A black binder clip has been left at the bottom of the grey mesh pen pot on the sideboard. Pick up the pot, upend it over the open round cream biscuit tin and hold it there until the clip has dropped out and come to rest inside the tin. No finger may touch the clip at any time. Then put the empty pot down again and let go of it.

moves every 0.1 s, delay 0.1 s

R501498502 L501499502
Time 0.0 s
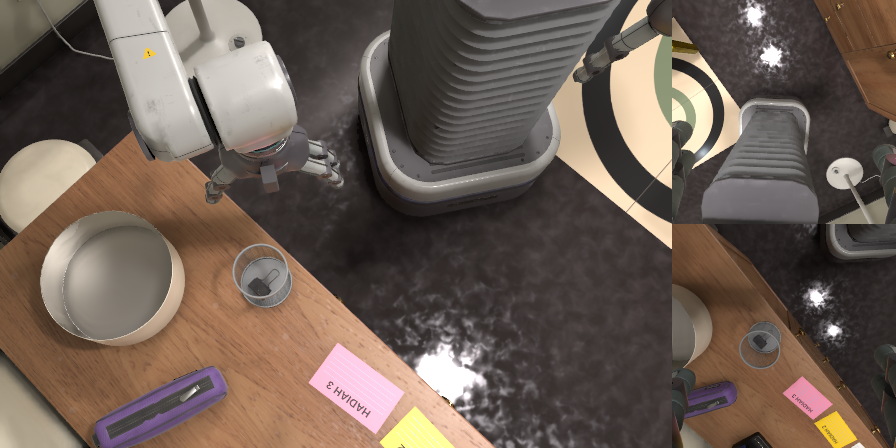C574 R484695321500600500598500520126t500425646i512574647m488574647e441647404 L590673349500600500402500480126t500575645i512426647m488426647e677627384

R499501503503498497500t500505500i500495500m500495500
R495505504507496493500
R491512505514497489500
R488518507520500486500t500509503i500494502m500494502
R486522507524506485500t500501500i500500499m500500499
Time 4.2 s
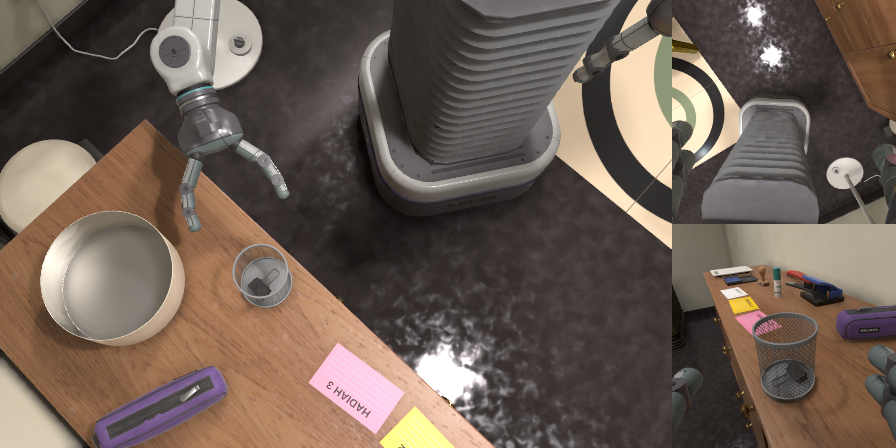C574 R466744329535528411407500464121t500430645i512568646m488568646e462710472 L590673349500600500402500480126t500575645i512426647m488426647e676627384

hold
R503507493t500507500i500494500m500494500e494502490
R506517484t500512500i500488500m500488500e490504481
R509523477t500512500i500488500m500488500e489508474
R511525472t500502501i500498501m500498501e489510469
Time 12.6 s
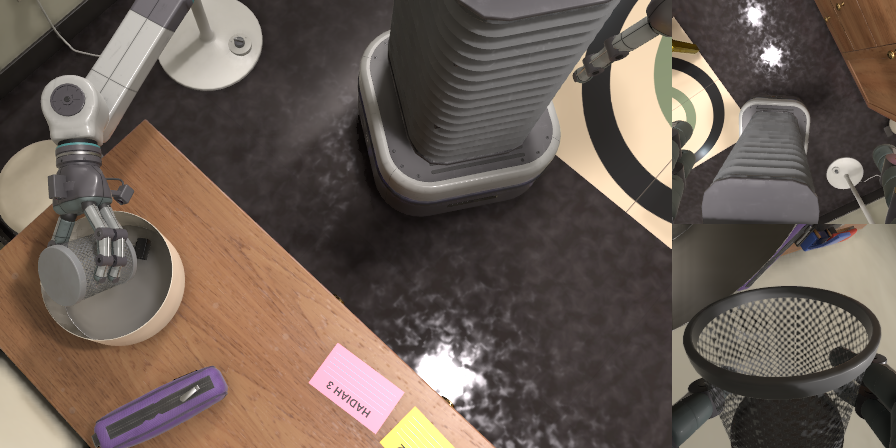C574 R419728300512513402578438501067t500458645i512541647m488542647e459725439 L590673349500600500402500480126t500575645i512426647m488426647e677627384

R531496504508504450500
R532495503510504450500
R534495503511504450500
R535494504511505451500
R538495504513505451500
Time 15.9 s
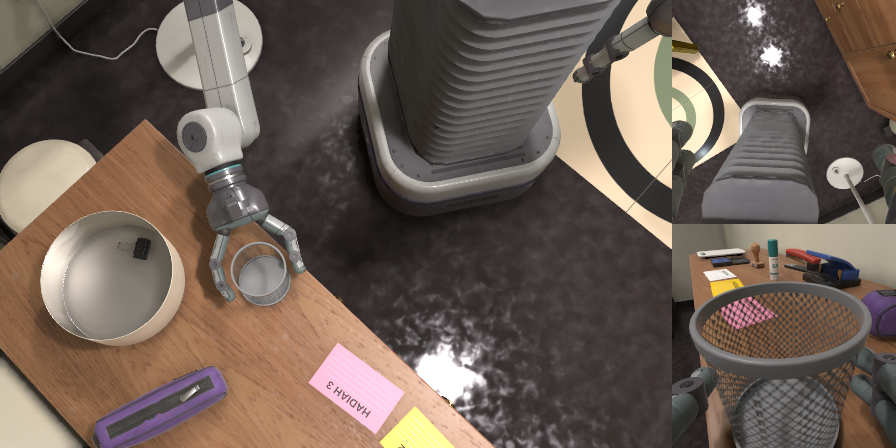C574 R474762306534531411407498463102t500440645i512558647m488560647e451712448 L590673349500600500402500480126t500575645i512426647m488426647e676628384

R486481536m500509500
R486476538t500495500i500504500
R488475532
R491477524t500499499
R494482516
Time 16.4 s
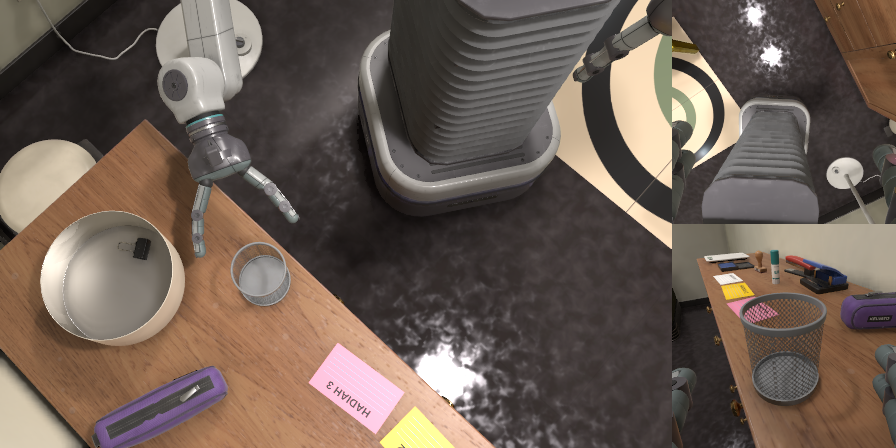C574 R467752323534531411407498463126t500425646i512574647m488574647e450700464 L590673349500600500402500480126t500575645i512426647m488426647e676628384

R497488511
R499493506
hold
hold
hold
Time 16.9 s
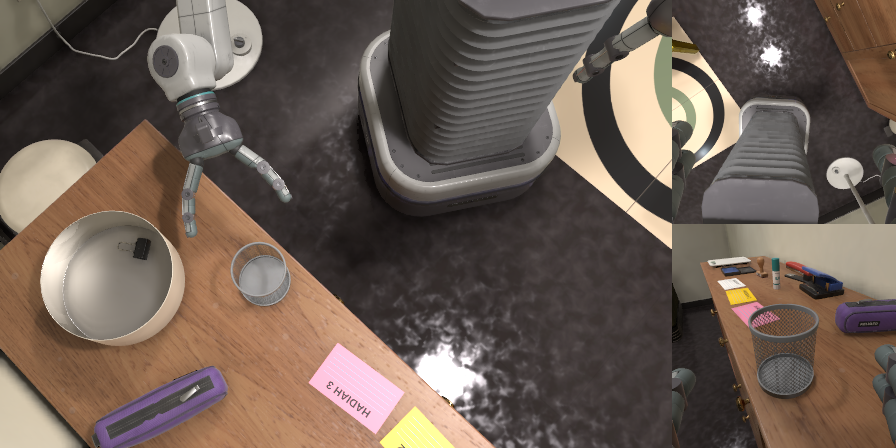C574 R465747328534531411407498463126t500425645i512574647m488574647e451695469 L590673349500600500402500480126t500575645i512426647m488426647e676628384

hold
R500498501
hold
hold
R501498501
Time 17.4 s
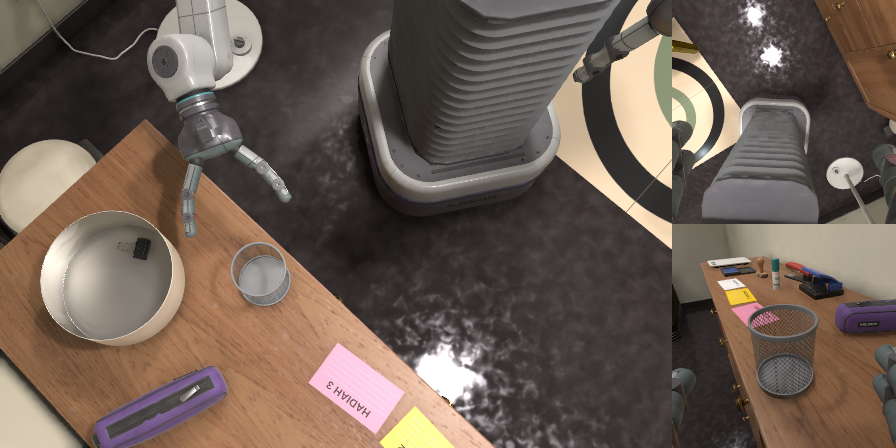C574 R465747328534531411407498463126t500425645i512574647m488574647e451695468 L590673349500600500402500480126t500575645i512426647m488426647e676628384

hold
hold
hold
hold
hold
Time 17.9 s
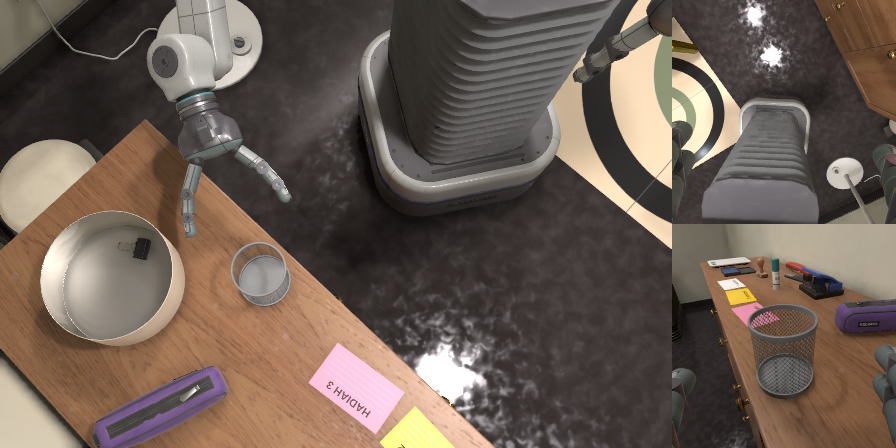C574 R465747328534531411407498463126t500425645i512574647m488574647e451695468 L590673349500600500402500480126t500575645i512426647m488426647e676628384

done
